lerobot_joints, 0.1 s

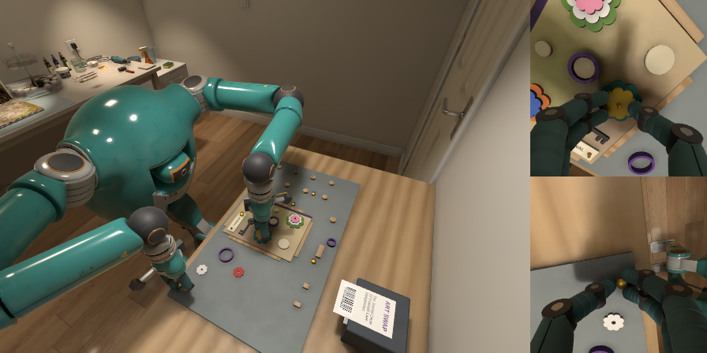R joints 95 90 -68 140 92 -81 -99, 353 -247 25, 1 -1 -100, -99 13 -1, 5, tips 0 -11 145, 12 11 146, -12 11 146. L joints 116 37 -78 97 -86 86 33, 464 -23 38, 0 0 -100, 62 -79 0, 21, tips 0 19 146, 12 -19 147, -12 -19 147. Torso joints 385. Base. Camera 690 -394 641, -36 64 -67, 88 47 -3
{"right_j1.pos": 94.6, "right_j2.pos": 90.4, "right_j3.pos": -68.4, "right_j4.pos": 140.3, "right_j5.pos": 91.6, "right_j6.pos": -81.1, "right_j7.pos": -99.2, "right_grip.pos": 4, "right_thumb_x.pos": 0.0, "right_thumb_y.pos": -11.3, "right_thumb_z.pos": 145.0, "right_index_x.pos": 11.5, "right_index_y.pos": 10.9, "right_index_z.pos": 146.3, "right_middle_x.pos": -11.5, "right_middle_y.pos": 11.3, "right_middle_z.pos": 146.0, "left_j1.pos": 115.8, "left_j2.pos": 37.0, "left_j3.pos": -78.2, "left_j4.pos": 96.6, "left_j5.pos": -86.4, "left_j6.pos": 86.4, "left_j7.pos": 32.6, "left_grip.pos": 16, "left_thumb_x.pos": 0.0, "left_thumb_y.pos": 19.0, "left_thumb_z.pos": 146.1, "left_index_x.pos": 11.5, "left_index_y.pos": -18.6, "left_index_z.pos": 146.9, "left_middle_x.pos": -11.5, "left_middle_y.pos": -18.9, "left_middle_z.pos": 146.9, "t1.pos": 385.4, "forward.pos": 0.0, "left.pos": 0.0, "turn_left.pos": 0.0}

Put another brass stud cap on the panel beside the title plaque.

{"right_j1.pos": 94.4, "right_j2.pos": 90.5, "right_j3.pos": -68.5, "right_j4.pos": 140.3, "right_j5.pos": 91.5, "right_j6.pos": -80.9, "right_j7.pos": -99.4, "right_grip.pos": 0, "right_thumb_x.pos": 0.0, "right_thumb_y.pos": -6.2, "right_thumb_z.pos": 143.7, "right_index_x.pos": 11.5, "right_index_y.pos": 6.3, "right_index_z.pos": 144.8, "right_middle_x.pos": -11.5, "right_middle_y.pos": 7.7, "right_middle_z.pos": 145.3, "left_j1.pos": 115.9, "left_j2.pos": 37.0, "left_j3.pos": -78.3, "left_j4.pos": 96.3, "left_j5.pos": -86.3, "left_j6.pos": 86.4, "left_j7.pos": 32.4, "left_grip.pos": 18, "left_thumb_x.pos": 0.0, "left_thumb_y.pos": 23.0, "left_thumb_z.pos": 145.1, "left_index_x.pos": 11.5, "left_index_y.pos": -21.6, "left_index_z.pos": 145.9, "left_middle_x.pos": -11.5, "left_middle_y.pos": -21.9, "left_middle_z.pos": 145.9, "t1.pos": 385.0, "forward.pos": 0.0, "left.pos": 0.0, "turn_left.pos": 0.0}
